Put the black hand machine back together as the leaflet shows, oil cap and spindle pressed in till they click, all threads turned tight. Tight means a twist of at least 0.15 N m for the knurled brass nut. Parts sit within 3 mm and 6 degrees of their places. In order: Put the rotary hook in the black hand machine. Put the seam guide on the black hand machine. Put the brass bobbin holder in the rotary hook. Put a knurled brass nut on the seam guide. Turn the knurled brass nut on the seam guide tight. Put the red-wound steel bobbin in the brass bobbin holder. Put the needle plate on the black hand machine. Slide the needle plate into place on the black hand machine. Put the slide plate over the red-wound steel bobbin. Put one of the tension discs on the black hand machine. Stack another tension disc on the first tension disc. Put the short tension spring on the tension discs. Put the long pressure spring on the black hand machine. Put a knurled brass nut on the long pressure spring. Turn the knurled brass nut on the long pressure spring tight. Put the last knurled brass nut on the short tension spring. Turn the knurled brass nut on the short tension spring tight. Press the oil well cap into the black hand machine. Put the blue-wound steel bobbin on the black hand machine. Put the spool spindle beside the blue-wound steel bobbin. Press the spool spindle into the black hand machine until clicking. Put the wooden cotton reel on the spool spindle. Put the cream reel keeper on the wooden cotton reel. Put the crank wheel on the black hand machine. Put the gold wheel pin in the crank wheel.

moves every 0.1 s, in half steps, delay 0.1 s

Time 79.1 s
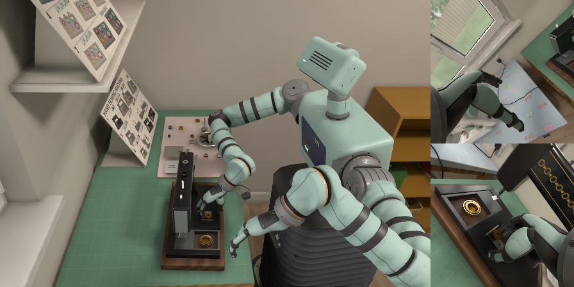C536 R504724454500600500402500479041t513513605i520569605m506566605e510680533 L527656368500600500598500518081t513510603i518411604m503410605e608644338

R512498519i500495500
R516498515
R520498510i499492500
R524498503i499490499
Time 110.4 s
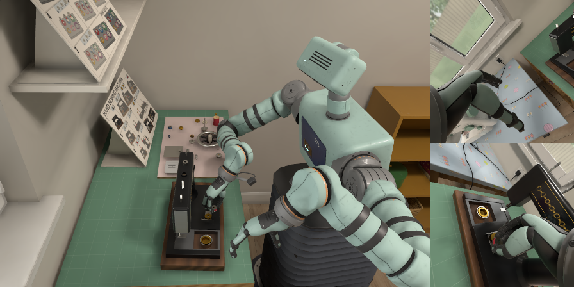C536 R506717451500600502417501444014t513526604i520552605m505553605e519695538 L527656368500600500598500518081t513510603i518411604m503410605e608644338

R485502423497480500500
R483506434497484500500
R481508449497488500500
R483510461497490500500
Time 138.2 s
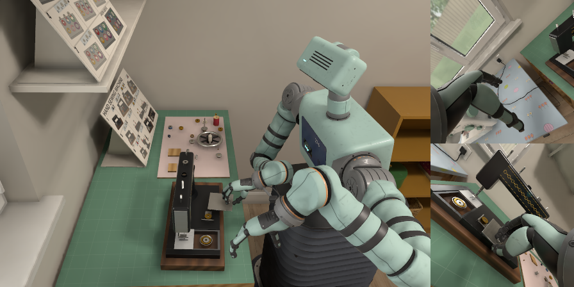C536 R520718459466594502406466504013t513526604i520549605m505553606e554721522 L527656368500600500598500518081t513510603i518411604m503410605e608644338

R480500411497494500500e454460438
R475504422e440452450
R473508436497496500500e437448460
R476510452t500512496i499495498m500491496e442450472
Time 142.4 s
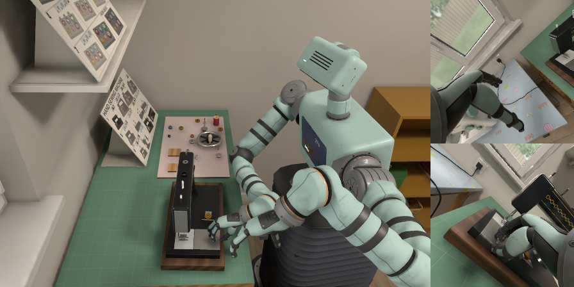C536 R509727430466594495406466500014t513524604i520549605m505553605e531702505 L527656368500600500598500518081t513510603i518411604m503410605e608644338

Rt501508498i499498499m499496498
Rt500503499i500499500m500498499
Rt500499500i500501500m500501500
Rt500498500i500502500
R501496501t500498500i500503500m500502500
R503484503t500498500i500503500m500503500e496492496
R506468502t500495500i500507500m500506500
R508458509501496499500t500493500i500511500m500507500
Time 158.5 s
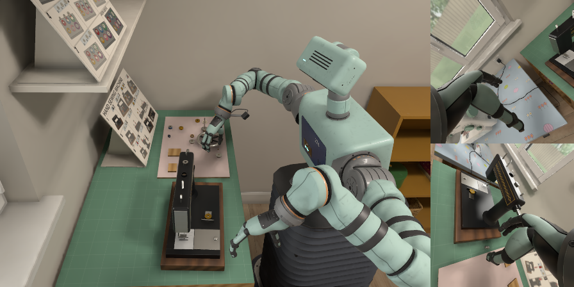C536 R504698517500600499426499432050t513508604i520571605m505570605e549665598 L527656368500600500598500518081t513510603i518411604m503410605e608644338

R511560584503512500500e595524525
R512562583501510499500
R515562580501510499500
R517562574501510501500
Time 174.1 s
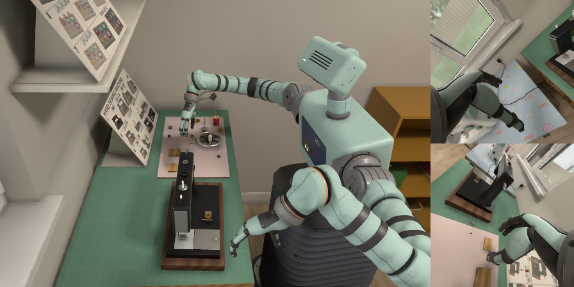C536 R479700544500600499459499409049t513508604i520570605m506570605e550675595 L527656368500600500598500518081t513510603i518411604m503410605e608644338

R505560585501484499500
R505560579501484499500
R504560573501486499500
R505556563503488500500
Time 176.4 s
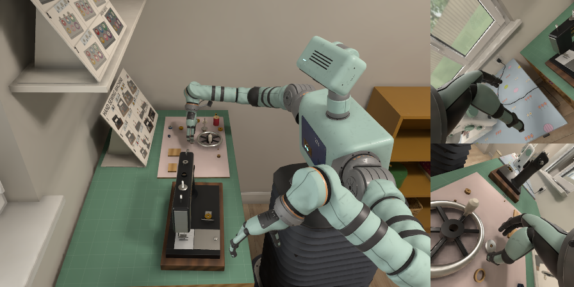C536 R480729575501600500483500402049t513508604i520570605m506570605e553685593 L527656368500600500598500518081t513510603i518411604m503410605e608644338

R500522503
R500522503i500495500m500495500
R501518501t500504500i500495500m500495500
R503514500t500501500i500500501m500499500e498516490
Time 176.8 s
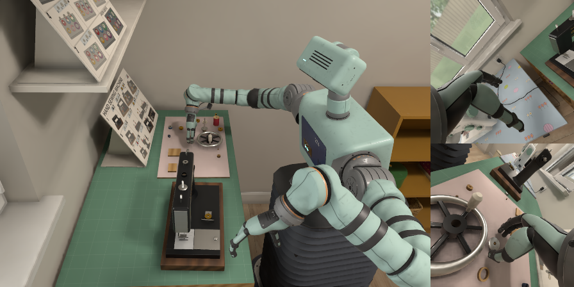C536 R480733576501600500483500402039t513514604i520566605m506566605e553687591 L527656368500600500598500518081t513510603i518411604m503410605e608644338

R503508500t500504499i500498500m500498499
Rt500501500i500498500m500498500
Rt500502500m500498500
Rt500507499i499496499m500496499
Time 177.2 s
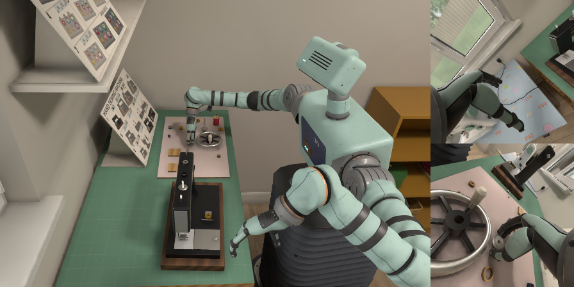C536 R480736576501600500483500402033t513517604i520563605m505563605e553689590 L527656368500600500598500518081t513510603i518411604m503410605e608644338

Rt500501500i500499500m500499500
Ri500499500m500498500
Rt500502501i500497501m500496501
Ri500496500
Rt500504500i500495500m500495500
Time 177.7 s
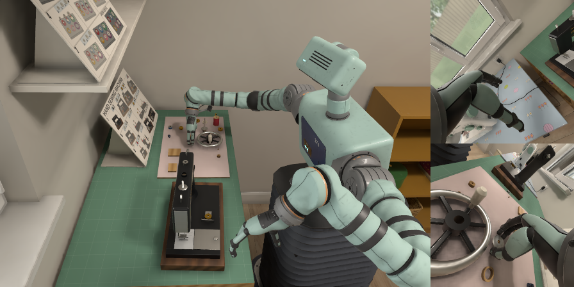C536 R480736576501600500483500402028t513519604i520560605m505560605e553689590 L527656368500600500598500518081t513510603i518411604m503410605e608644338

Ri500499500m500499500
Ri500499500m500499499
Rt500503499i500499500m500498499
hold
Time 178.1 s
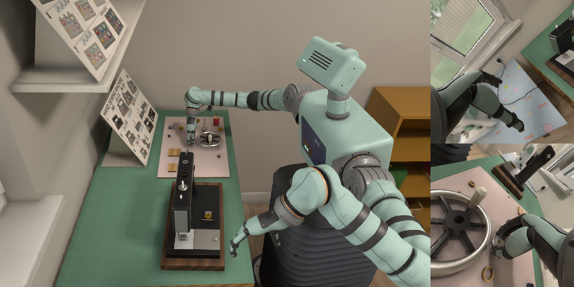C536 R480736576501600500483500402023t513522605i520557605m505557606e553689590 L527656368500600500598500518081t513510603i518411604m503410605e608644338

hold
R501486499
R503474497
R505460491500504500500
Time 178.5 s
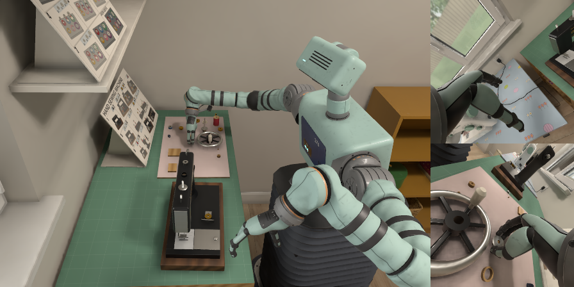C536 R480735576501600500483500402022t513522604i520556605m506557605e553689591 L527656368500600500598500518081t513510603i518411604m503410605e608644338

R505448483499506501500
R506436466499508501500
R510428450500512500500
R512426436500512500500
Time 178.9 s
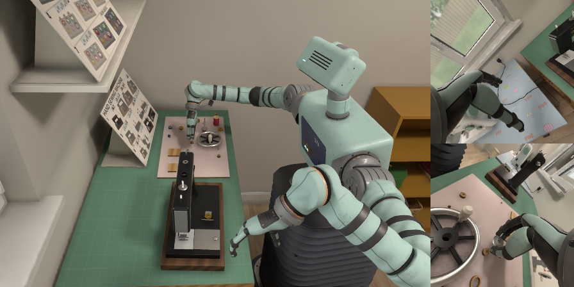C536 R481724572500600500479500402022t513522604i520556605m506557605e555684594 L527656368500600500598500518081t513510603i518411604m503410605e608644338

R511426427499512499500
R511428421497512500500
R509432417497510500500e483480501
R508436416497510500500e474480496
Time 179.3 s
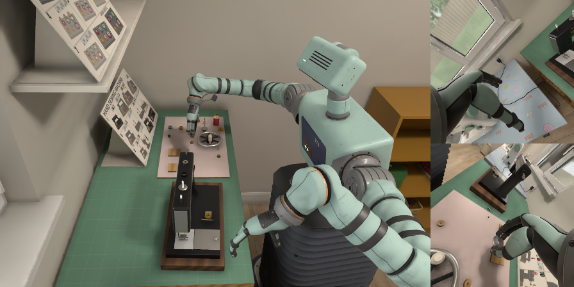C536 R483709556500600501470501405022t513522604i520556605m506557605e556678597 L527656368500600500598500518081t513510603i518411604m503410605e608644338

R508438416497512500500e468476493
R507440413497512500500e461472490
R506442412497512500500e455474484
R505444410499512501500e448476478
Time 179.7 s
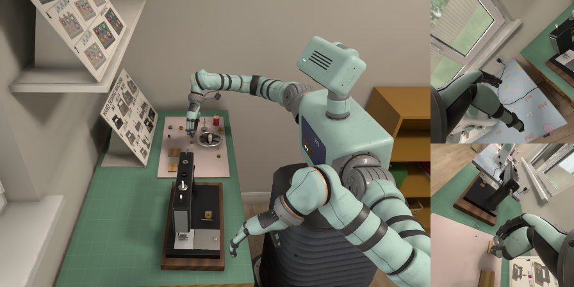C536 R484696538500600501462501408022t513522604i520556605m506557605e550672596 L527656368500600500598500518081t513510603i518411604m503410605e608644338

R503446409499514501500e443478471
R504450408497514500500e438480464
R503452406497514500500e435480456
R501454405499516501500e430480446
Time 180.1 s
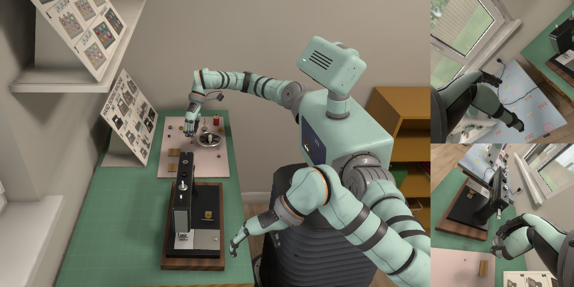C536 R484685518500600501452501412022t513522604i520556605m506557605e538666591 L527656368500600500598500518081t513510603i518411604m503410605e608644338

R501454402499518501500e430480438
R501458402497518500500e431480431
R500460401497518500500e433476422
R500464401499518501500e437474415
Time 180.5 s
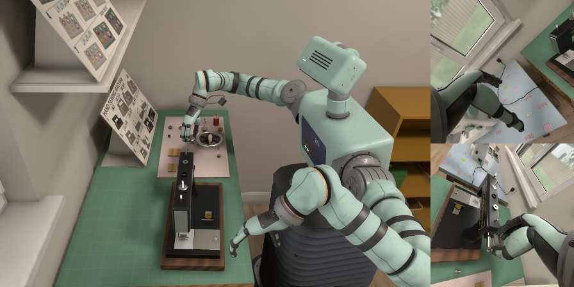C536 R484676497501600501442501419022t513522604i520556605m506557605e523661578 L527656368500600500598500518081t513510603i518411604m503410605e608644338

R500466401499518501500e444472410
R498470400499518501500e450472405
R497474398499520501500e457472401
R497478401499518501500e467474401
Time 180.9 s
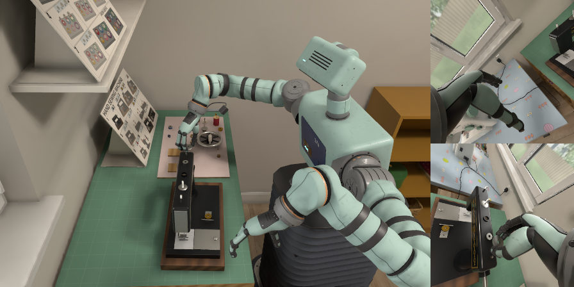C536 R483670475501600501431501428022t513522604i520556605m506557605e510655559 L527656368500600500598500518081t513510603i518411604m503410605e608644338

R497482407499516501500e476476404
R498486415497514503500e485482414
R497492428497514503500e491488423
R498498442499510501500
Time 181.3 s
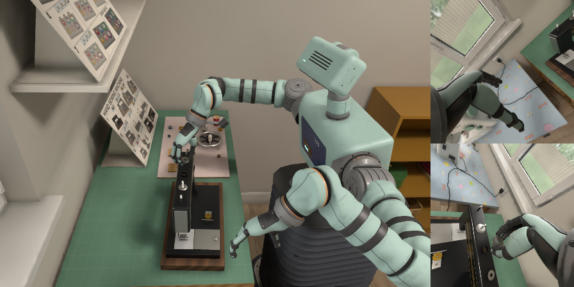C536 R482667454501600500422501437022t513522604i520556605m506557605e504649539 L527656368500600500598500518081t513510603i518411604m503410605e608644338

R499504456499506501500
R498504472500506503500
R500504484
R502500494
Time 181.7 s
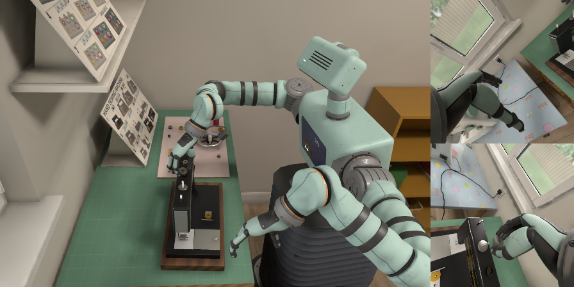C536 R481668444501600501419501442022t513522604i520556605m506557605e504648529 L527656368500600500598500518081t513510603i518411604m503410605e608644338

hold
hold
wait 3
R502498504
hold
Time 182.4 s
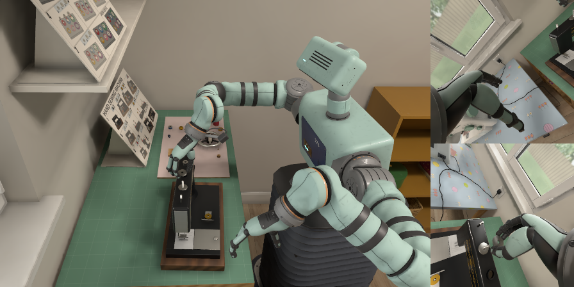C536 R481668443500600500418500442022t513522604i520556605m506557605e504648527 L527656368500600500598500518081t513510603i518411604m503410605e608644338

hold
hold
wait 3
R503508503
R503518503
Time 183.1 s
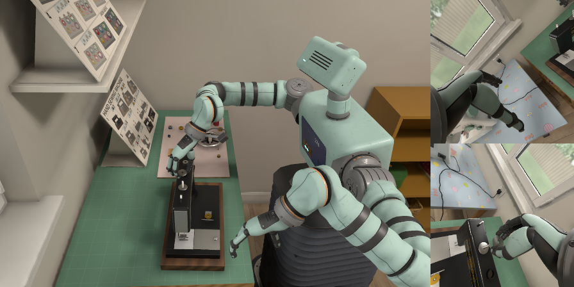C536 R481669443500600500418500442022t513522604i520556605m506557605e504648528 L527656368500600500598500518081t513510603i518411604m503410605e608644338

R501522501
R501520501
R503514503
R502508504
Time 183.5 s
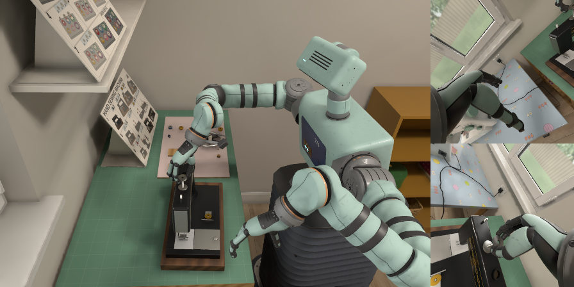C536 R481674443500600501418500442022t513522604i520556605m506557605e504651528 L527656368500600500598500518081t513510603i518411604m503410605e608644338

R502504504
R501502501
hold
hold
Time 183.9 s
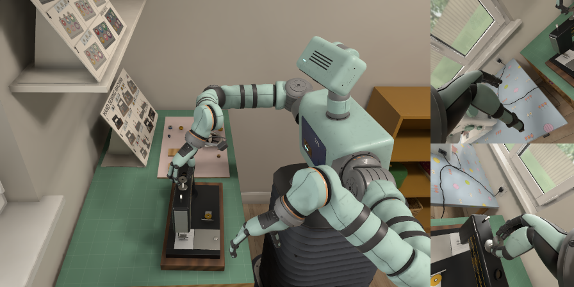C536 R481676443500600500418500442022t513522604i520556605m506557605e504652528 L527656368500600500598500518081t513510603i518411604m503410605e608644338

hold
R502500504
R502504504
hold
hold
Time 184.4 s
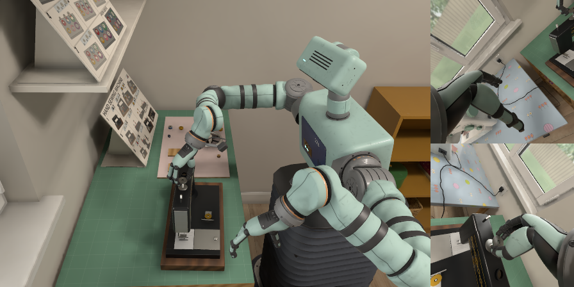C536 R481677443500600500418500442022t513522604i520556605m506557605e504653529 L527656368500600500598500518081t513510603i518411604m503410605e608644338

hold
R503504503
R503510503
R501514501
R501514501
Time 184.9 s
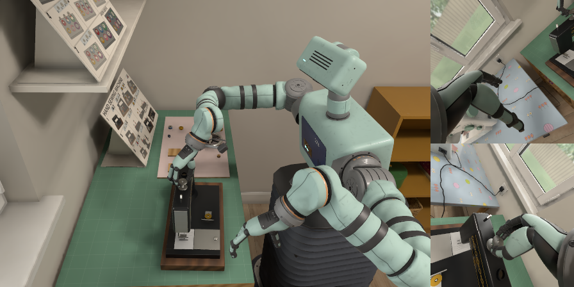C536 R481678443500600500418500442022t513522604i520556605m506557605e504654529 L527656368500600500598500518081t513510603i518411604m503410605e608644338

R503512503
R503508503
hold
hold
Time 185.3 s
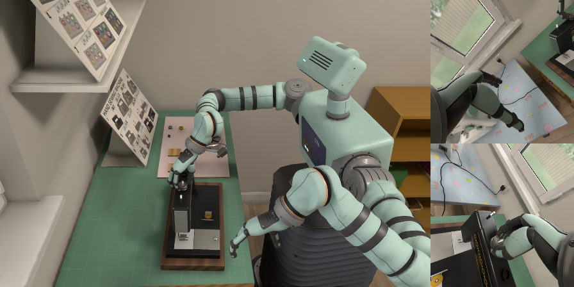C536 R481681443500600501418500442022t513522604i520556605m506557605e504656529 L527656368500600500598500518081t513510603i518411604m503410605e608644338

hold
Rt500501500m500499500
Rt499500500i500499500m500499500
Rt500499500i500501500m500501500
Rt500498500i500502500m500502500
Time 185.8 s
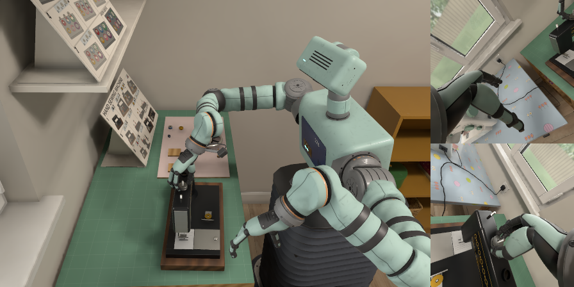C536 R481681443500600500418500442023t513521604i520556605m506557605e504656529 L527656368500600500598500518081t513510603i518411604m503410605e608644338

R502482504t500498500i500503500m500503500
R502468504t500497500i500504500m500503500
R501460501t500495500i500506500m500505500
R500462506
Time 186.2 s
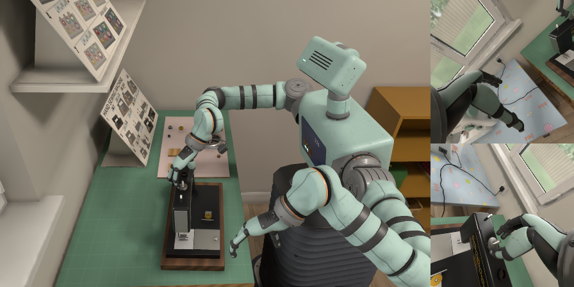C536 R481677443500600500418500442029t513519604i520560606m506560605e504654529 L527656368500600500598500518081t513510603i518411604m503410605e608644338

R494466524
R489472546500502500500
R480482571499504499500
R474494589e507516573
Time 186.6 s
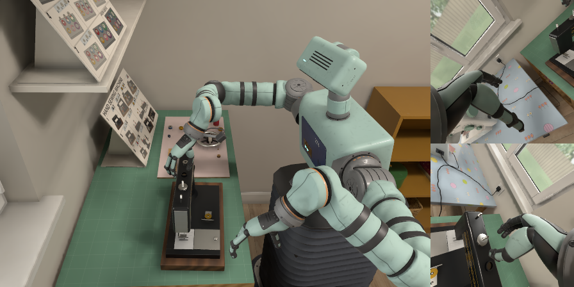C536 R479671450500600500418500443036t513515604i520564606m506564605e504650533 L527656368500600500598500518081t513510603i518411604m503410605e608644338

R472504601500502500500e513524581
R472512604501504501500
R475516604
R476520602501504499500
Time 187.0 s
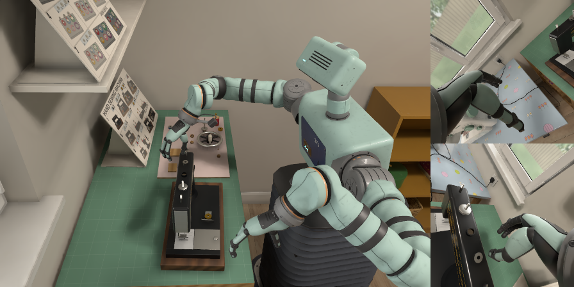C536 R473673471500600500416500445036t513515604i520564606m506564605e507653551 L527656368500600500598500518081t513510603i518411604m503410605e608644338

R476522602
R476524602500504500500
R476528602e544524568
R479530602e545524561
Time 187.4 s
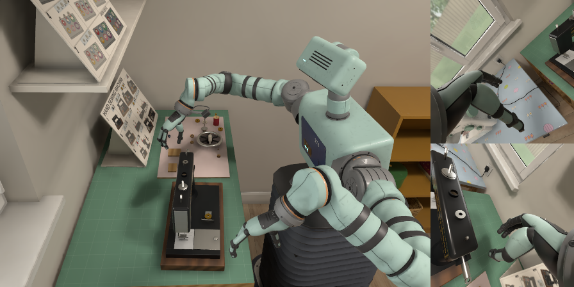C536 R468679493500600499415500447036t513515604i520564606m506564605e515657569 L527656368500600500598500518081t513510603i518411604m503410605e608644338

R481532600501504499500
R479534599
R480536598501504501500
R482538599501504501500
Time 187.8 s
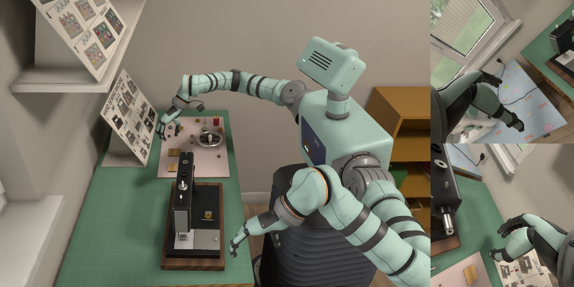C536 R463686515500600500414500449036t513515604i520564606m506564605e526661582 L527656368500600500598500518081t513510603i518411604m503410605e608645338

R483538597500504500500
R485540596500504500500
R485542596501504501500
R486544594501504501500
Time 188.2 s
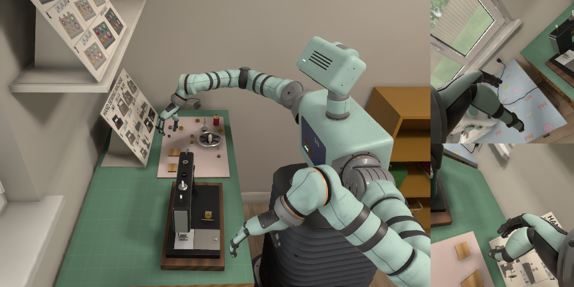C536 R459696537500600499413500451036t513515604i520564606m506564605e537662591 L527656368500600500598500518081t513510603i518411604m503410605e608644338

R487546593500504500500
R487548593500504500500e522524509
R487550593503504500500
R489552591503504500500
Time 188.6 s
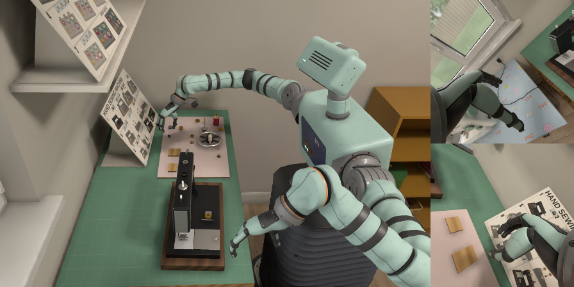C536 R456707557500600499411500454036t513515604i520564606m506564605e544665595 L527656368500600500598500518081t513510603i518411604m503410605e608644338

R490552587501504501500
R492552581
R494550570500504500500
R494546558
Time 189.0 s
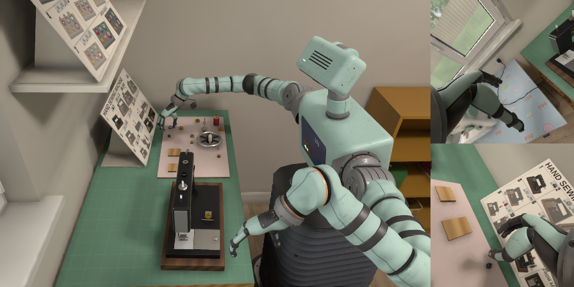C536 R454719576500600499410500456036t513515604i520564606m506564605e546671595 L527656368500600500598500518081t513510603i518411604m503410605e608644338

R496538544
R498532530501502501500
R500522518
R501514508
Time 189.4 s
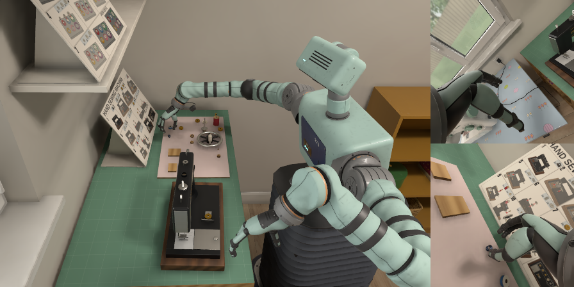C536 R453728585500600499410500457036t513515604i520564606m506564605e545676593 L527656368500600500598500518081t513510603i518411604m503410605e608644338

R502506504
hold
hold
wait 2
R503496497
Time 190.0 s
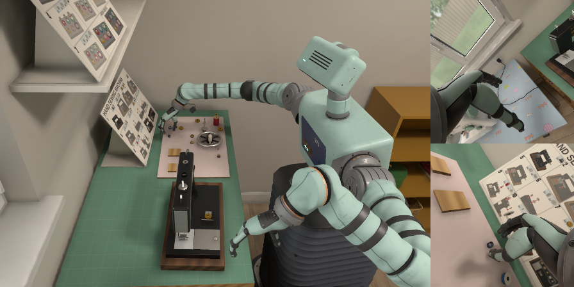C536 R452729586500600500410500457036t513515604i520564606m506564605e545677592 L527656368500600500598500518081t513510603i518411604m503410605e608644338

hold
R503496497
hold
hold
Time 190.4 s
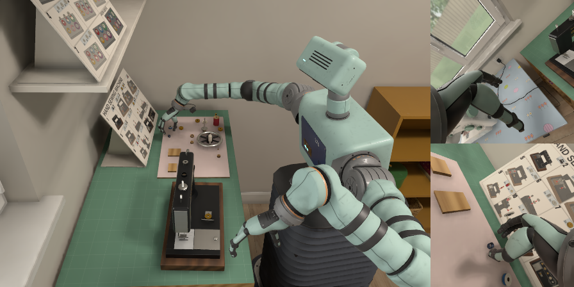C536 R453729586500600500410500457036t513515604i520564606m506564605e545677592 L527656368500600500598500518081t513510603i518411604m503410605e608644338

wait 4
R501508501t500506500i500494500m500494500
R501520501t500512500i500488500m500488500
R501522501t500512500i500487500m500488500
R501520501t500509500i500493500
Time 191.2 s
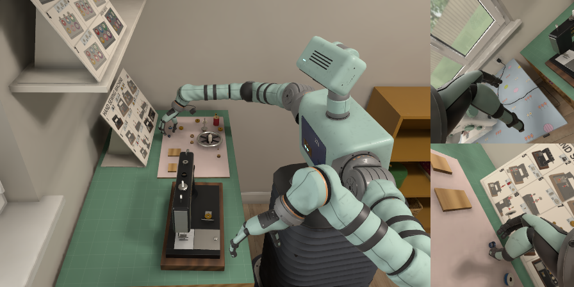C536 R452732586500600499410500457027t513520605i520559606m506559606e544679591 L527656368500600500598500518081t513510603i518411604m503410605e608644338

R503514500t500504499i499497499m500498499
R503508500t500501500i500497500m500497500
Ri500499500m500499500
Rt500503499i500497499m500497499
